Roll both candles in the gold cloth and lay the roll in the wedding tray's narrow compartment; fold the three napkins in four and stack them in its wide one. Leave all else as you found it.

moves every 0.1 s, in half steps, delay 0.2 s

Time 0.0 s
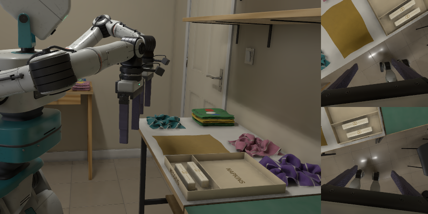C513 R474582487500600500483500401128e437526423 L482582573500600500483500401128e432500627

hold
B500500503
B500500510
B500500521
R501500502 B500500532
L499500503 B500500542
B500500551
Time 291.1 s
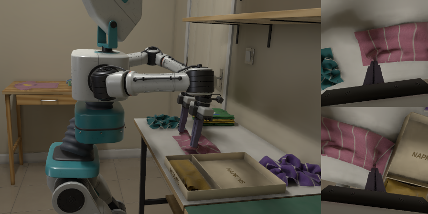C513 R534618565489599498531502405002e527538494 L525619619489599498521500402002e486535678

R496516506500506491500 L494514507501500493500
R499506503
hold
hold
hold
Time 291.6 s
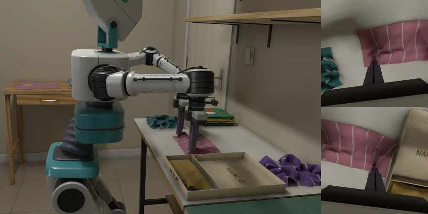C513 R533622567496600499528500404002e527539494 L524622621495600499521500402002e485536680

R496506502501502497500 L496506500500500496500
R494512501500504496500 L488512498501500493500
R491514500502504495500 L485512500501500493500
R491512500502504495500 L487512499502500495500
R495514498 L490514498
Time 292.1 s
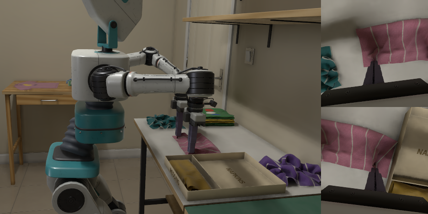C513 R532624567498600500526500403002e527540494 L522624621499600500521500402002e484536681

R497516499 L493516499
R498512501
L500504500
L500500500499500498500
L500500500
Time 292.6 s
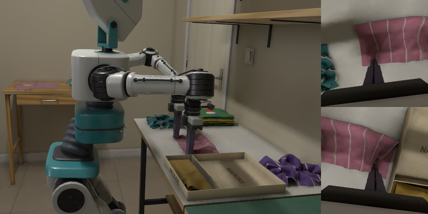C513 R531627567499600500525501403002e527541494 L520627620500600500521500402002e484537682

hold
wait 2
L500502500
hold
L500504500
R499502498499500498510 L500504500500500500510
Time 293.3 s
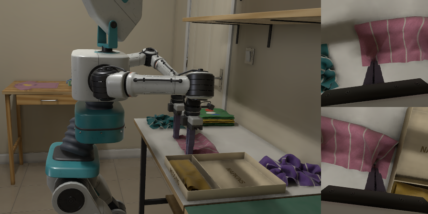C513 R531627567499600500525500403002e527541494 L520627620501600500521500402002e483537682

R500500496499500498505 L499500503500500500506
R501500493500500500509 L498498505500500500509
R503500492 L499500507
R501502493500500500512 L499502507500500500510
R500502491 L498502505
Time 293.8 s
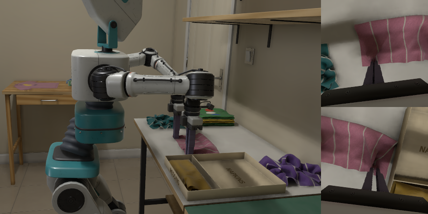C513 R531627566500600500525500403005e527541493 L520627621501600500521500402006e483537682

R500502491500500500506 L498502505500500500510
R503502492 L499504507
R503502492500500500506 L499504507500500500506
R503502492 L499504507
R500502491500500500505 L499504507501500502505
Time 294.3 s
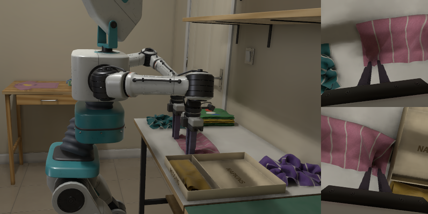C513 R532628564500600500525500403023e526541491 L520628623501600500521500402021e482537684

R500502491 L499502507
R503502492 L499502507
L498502505500500500500
hold
hold
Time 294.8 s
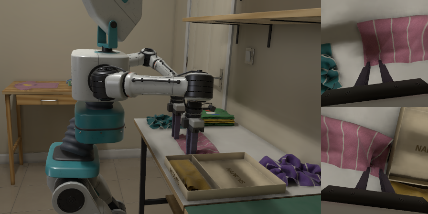C513 R532628562500600501525501403034e525541489 L520628624500600500521500402032e481538685

L500504500
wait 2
R499484498498500501500 L501488502
R497466499 L501472502
R496456502 L502460499
R496458502 L508460499500500500503
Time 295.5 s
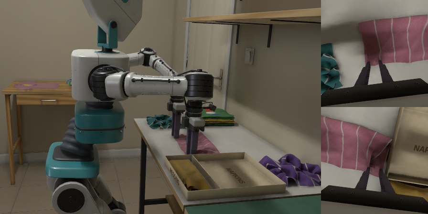C513 R532626561500600500525500403034e525541489 L520626625500600500521500402032e481537685

R495470509500500496500 L527470497
R495482518502502488503 L548480495500502500504
R494486520503502486500 L558484492
R494486520503500488505 L560484493
R494486522503500488500 L560482492e528494464
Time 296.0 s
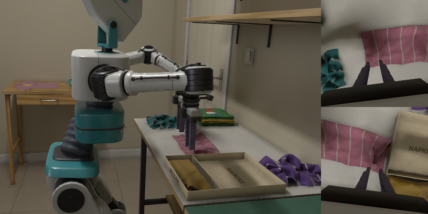C513 R531617564507600501524499403034e525536490 L529618624500600500521500402036e483534682

R494486522505502487500 L558484492500500500504e524490465
R492486521505502487500 L558484492
R492488523503500486500 L557484491
R494494537503502486500 L552492473
R496502550503502488500 L545502454
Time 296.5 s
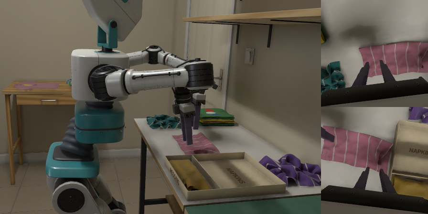C513 R529613569518598504523500403039e526533493 L543613622499600500521500402040e489533674

R496506556503502488500 L541506445
R496506556503502488500e507494562 L539506444
R496508552 L530512448
R499510548501500497500 L521516452
R499512544 L517516453
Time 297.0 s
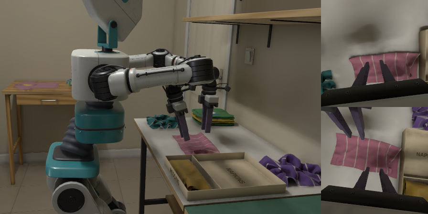C513 R528614583530595506521499402039e528532507 L555614609499600500521500402040e497536659

R500510541 L514516457
R500506524 L509510474
R500502509
hold
hold
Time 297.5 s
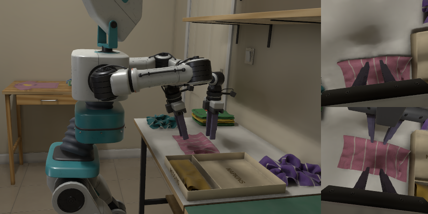C513 R528617592530595506521499402039e528533519 L558618599500600500521500402040e501540647

R499518498 L504516500e500500496
R499536498 L506534499502498499500
R499544498502500499500 L508542499
R497540499 L506540499
R497524499 L505524502
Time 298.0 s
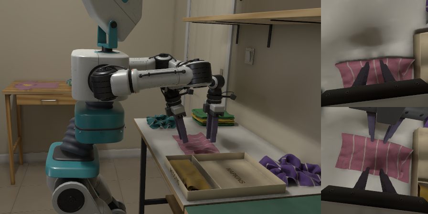C513 R528621592530595506521500402039e529536519 L559622599500600501521501402040e501541646

R500508500
hold
hold
L500500500
R500502500 L500502500
R500504500 L500506500
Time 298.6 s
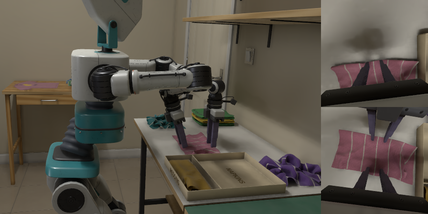C513 R527626592530595507521500402039e529539519 L560627599500600501521501402040e502544645

R502506499 L500508500
R503506501 L500506500
R503504501 L500506500
R503504501 L500506500
R502506499 L500506500
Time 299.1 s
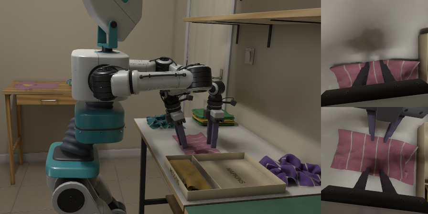C513 R528627592530595507521500402039e529539520 L560628599500600501521501402040e502545645

R502506499500500500496 L500506500500500500495
hold
R502508499
hold
R500506500500500500494 L500506500500500500494
hold
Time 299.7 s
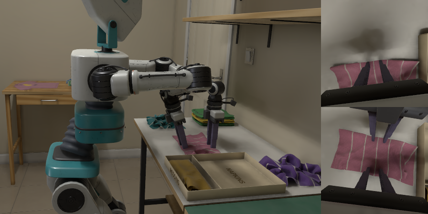C513 R528627592530595507521500402035e529540520 L560628599500600500521500402035e502545645

R500508500500500500495 L500506500500500500495
hold
R500506500501500502494 L500504500500500500494
hold
R500506500500500500495 L498506501500500500495
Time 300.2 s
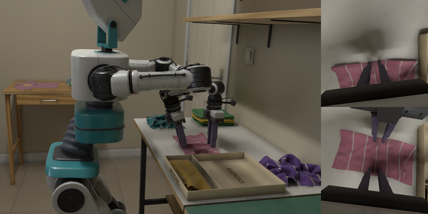C513 R528627592531595507521500402025e529540520 L560628599501600500521500402025e502545645

hold
R500506500500500500495 L501506502500500500495
hold
R499506498499500503497 L501506502501500502496
hold
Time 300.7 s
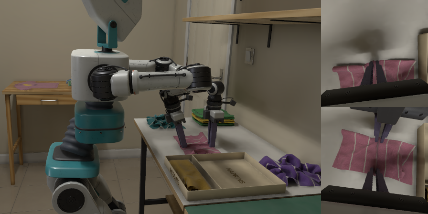C513 R528627592531595507521500402011e529540520 L560628599501600500521500402011e502545645

R499506498500500500495 L500506500
hold
R500506500
hold
hold
